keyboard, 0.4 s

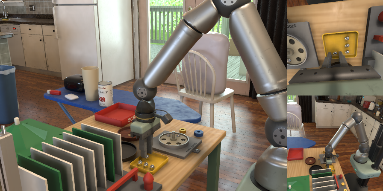R -2 501 899, 0 100 0, -56 0 -83, 24. Base. Camera 533, -1 32 95, 100 2 0

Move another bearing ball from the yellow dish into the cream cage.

> f10 q1
